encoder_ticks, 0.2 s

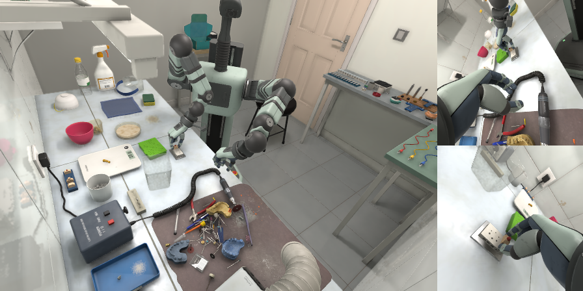R joints 143 -9 49 132 64 -8 79, 396 -127 31, 6 -4 -100, 67 -74 7, 8, tips 13 25 104, 13 54 106, 6 38 53, -8 36 47. L joints 123 18 37 63 12 -75 -110, 554 113 115, 0 -1 -100, 35 94 -1, 24, tips 12 -21 105, 20 -58 105, 5 -58 105, -8 -34 55. Torso joints 575. Base. Camera 1197 128 728, -78 -6 -62, -16 98 11
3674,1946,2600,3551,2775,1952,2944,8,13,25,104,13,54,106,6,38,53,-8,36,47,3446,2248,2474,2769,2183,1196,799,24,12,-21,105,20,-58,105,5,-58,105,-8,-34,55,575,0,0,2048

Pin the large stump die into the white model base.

3674,1909,2608,3569,2792,1972,3004,0,15,43,98,16,36,99,6,38,53,-8,36,47,3445,2248,2474,2769,2183,1196,799,24,12,-21,105,20,-58,105,5,-58,105,-8,-34,55,575,0,0,2048
